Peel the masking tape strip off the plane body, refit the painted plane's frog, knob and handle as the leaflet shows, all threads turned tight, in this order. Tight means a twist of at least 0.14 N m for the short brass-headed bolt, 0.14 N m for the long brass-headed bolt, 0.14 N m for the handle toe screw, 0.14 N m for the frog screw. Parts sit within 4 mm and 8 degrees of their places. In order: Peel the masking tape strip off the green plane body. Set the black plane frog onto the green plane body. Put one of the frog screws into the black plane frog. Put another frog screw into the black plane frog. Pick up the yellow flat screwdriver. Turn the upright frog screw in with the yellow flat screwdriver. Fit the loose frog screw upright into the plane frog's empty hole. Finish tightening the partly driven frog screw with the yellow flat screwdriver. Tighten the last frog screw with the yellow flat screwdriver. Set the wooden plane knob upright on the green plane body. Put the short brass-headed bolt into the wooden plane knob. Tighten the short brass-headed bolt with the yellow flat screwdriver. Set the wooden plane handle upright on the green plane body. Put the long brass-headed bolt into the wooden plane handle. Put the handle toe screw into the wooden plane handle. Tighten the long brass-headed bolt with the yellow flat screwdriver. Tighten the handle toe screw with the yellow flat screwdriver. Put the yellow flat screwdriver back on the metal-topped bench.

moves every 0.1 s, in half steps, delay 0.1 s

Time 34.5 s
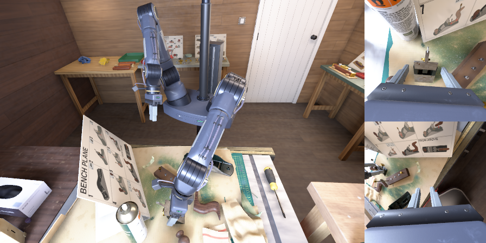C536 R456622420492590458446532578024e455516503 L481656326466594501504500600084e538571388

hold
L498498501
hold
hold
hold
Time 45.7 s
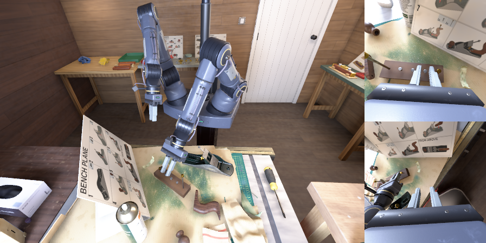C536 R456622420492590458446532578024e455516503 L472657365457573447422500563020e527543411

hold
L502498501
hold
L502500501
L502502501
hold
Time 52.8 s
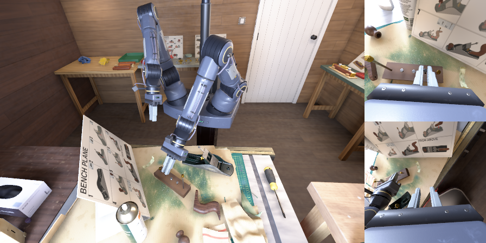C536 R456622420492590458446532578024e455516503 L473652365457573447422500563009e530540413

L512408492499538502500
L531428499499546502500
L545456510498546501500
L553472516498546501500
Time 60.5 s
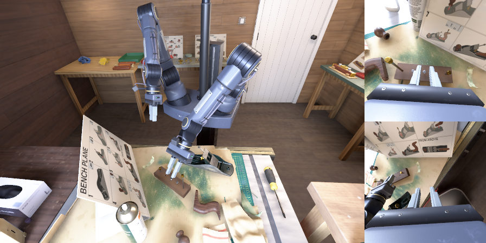C536 R456622420492590458446532578024e455516503 L479652360457573447423500563020e550546399

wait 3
L502500501
hold
L502500501
hold
hold
L500508500500498500500
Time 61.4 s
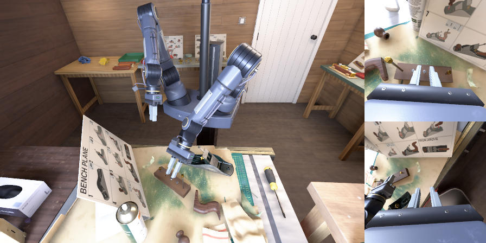C536 R456622420492590458446532578024e455516503 L479652360457573447423500564020e550546398

L500516500
L502522499
L502518499
L501512502
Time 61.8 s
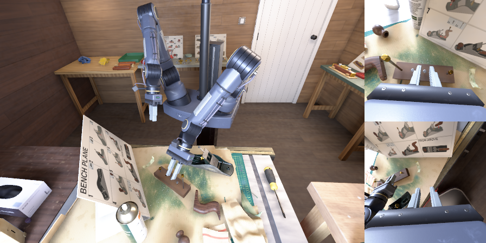C536 R456622420492590458446532578024e455516503 L479655360457573447422500563020e550549397

hold
hold
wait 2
L501502502
L501504502
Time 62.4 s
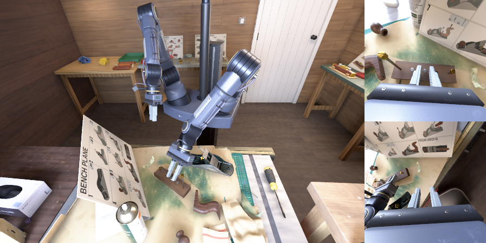C536 R456622420492590458446532578024e455516503 L479657360457573447422500563020e549550396

hold
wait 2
L502498501
L502496501
hold
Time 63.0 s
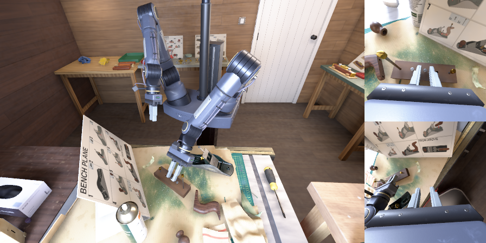C536 R456622420492590458446532578024e455516503 L479658360457573447422500563020e549551395

L501500502
hold
hold
hold
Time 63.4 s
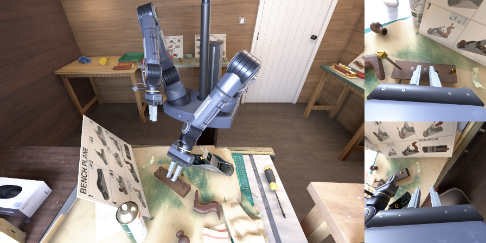C536 R456622420492590458446532578024e455516503 L479658360457573447422500563020e550551395

L501496502
hold
hold
L501500502
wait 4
L500498500
hold
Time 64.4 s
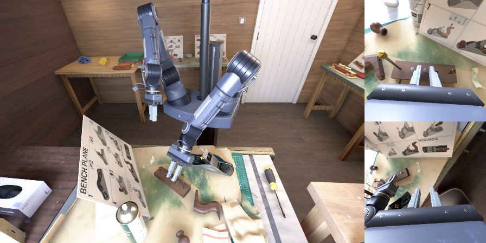C536 R456622420492590458446532578024e455516503 L479658360457573447422500563020e549551395

L501500502
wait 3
L502498501500500500496
hold
L501498502500500500496
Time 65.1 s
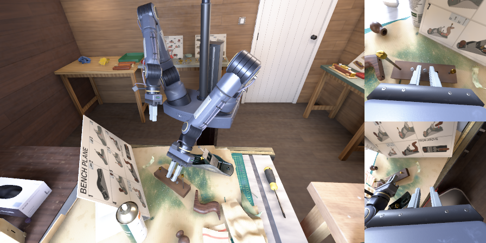C536 R456622420492590458446532578024e455516503 L479658360457573447422500563020e549551395

hold
L501500502500500500496
hold
L500498500498500501496
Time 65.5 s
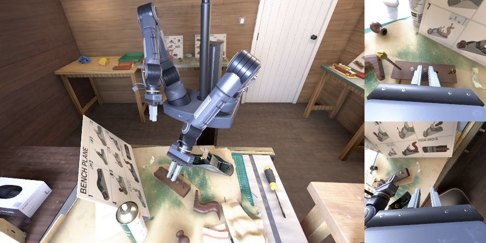C536 R456622420492590458446532578024e455516503 L479658360457573447422500563016e549551395

hold
L501498502500500500497
hold
L502498501500500500497
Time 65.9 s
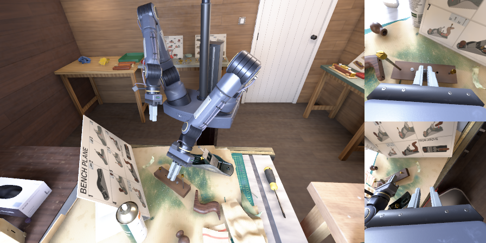C536 R456622420492590458446532578024e455516503 L479658360457573447422500563010e549551395

hold
hold
hold
L502484499
L503466497
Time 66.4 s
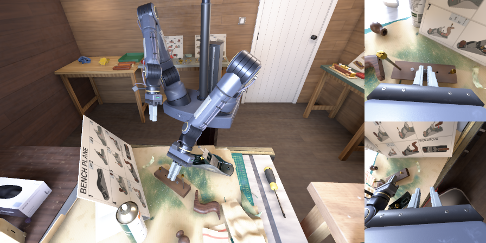C536 R456622420492590458446532578024e455516503 L479658360457573447422500563009e550551395

L502448493
L504436493500504500500
L508416491500520500500
L516406497501540502500
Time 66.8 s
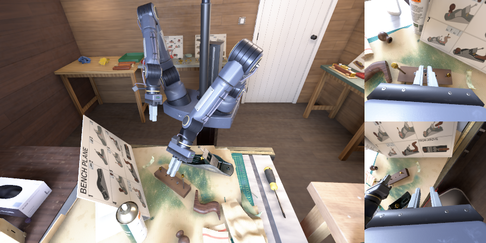C536 R456622420492590458446532578024e455516503 L480647358456573448424500565009e551543401

L540420515499558502500
L567446536499572502500
L582476551499576502500
L588492557499576502500
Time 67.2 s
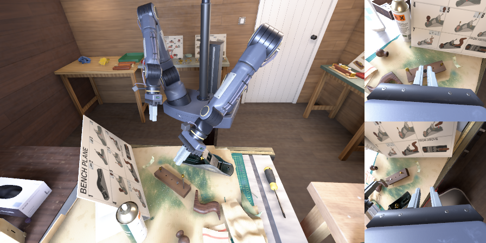C536 R456622420492590458446532578024e455516503 L489632362437572471458500591009e569534409

L589502561499576504500
L597504565501580504500
L606506569501576504500
L610508568501566502500e550512512
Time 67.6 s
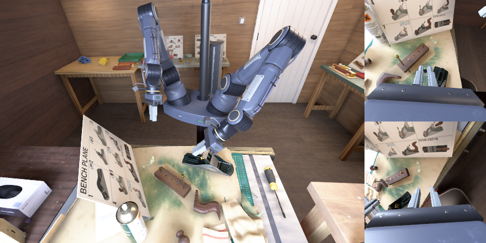C536 R456622420492590458446532578024e455516503 L507632375429571507510501599009e589537411

L595522560501542502500
L570540546
L534552532502504499500
L506552515
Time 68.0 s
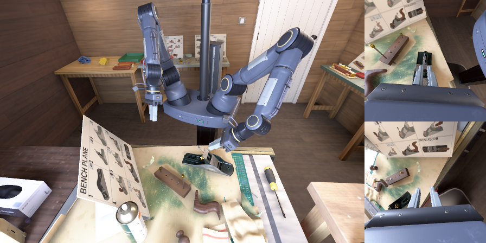C536 R457622420492590458446532578024e455516503 L524638386432570523534501594009e598539414

L496534507
L497514503
hold
hold
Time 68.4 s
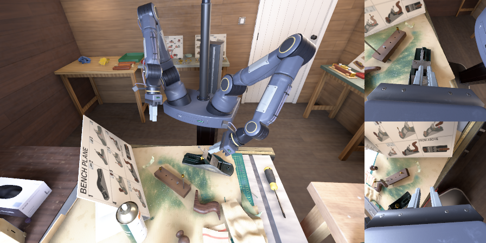C536 R456622420492590458446532578024e455516503 L524644387433570524534500594009e599543410

hold
hold
L499498502
hold
hold
L499498502
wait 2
L499506502
L497514503
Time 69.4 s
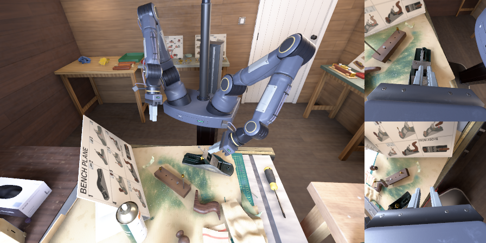C536 R456622420492590458446532578024e455516503 L524644387433570524534500594009e599543410

L497518503
L497516503
L497512503
L499510502
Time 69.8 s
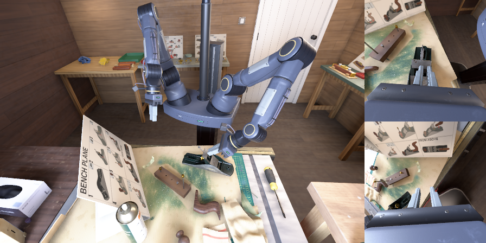C536 R456622420492590458446532578024e455516503 L523648387433570524534500594009e599546408

hold
hold
hold
L499500502
L499502504
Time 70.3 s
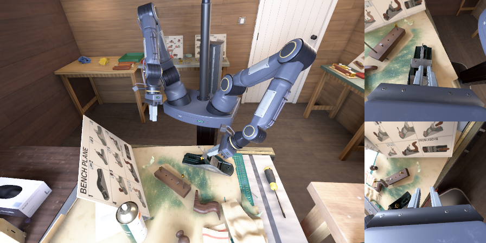C536 R457622420492590458446532578024e455516503 L523649387433570524534500594009e599547407

hold
L499500502
hold
hold
hold
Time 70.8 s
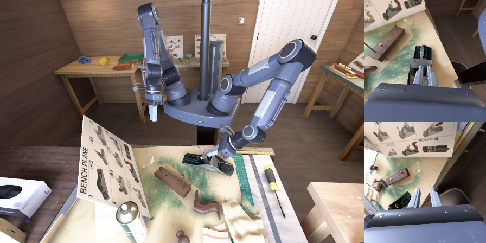C536 R457622420492590458446532578024e455516503 L523649387433570524534500594009e599547406

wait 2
L501498504
L501496504
hold
L499498502
L499500502
hold
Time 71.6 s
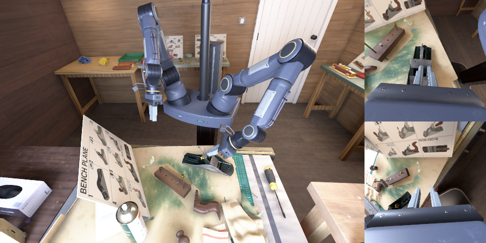C536 R457622420492590458446532578024e455516503 L523649387433570524534500594009e599547407

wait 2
L501498502500500500540
L501498502500500500540
L499500502500500500540
L499500502500500500540
L499498502500500500540
L501498502500500500540
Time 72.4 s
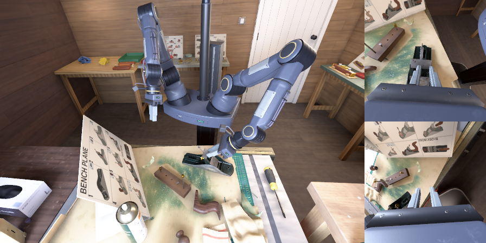C536 R457622420492590458446532578024e455516503 L523649388433570524534500594028e599547406

L501498502500500500530
hold
hold
hold
